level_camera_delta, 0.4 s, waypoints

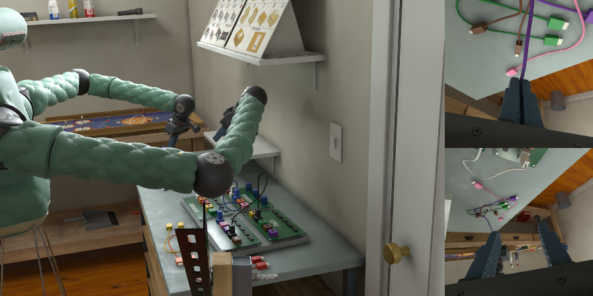R -29 468 1778, -58 71 40, -56 0 -83, 49. L -252 587 2109, -36 89 26, -57 1 -82, 2. Base. Camera 745, -1 28 96, 100 5 0

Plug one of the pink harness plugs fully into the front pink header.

R500500500 L493539538500550501498 B500500500
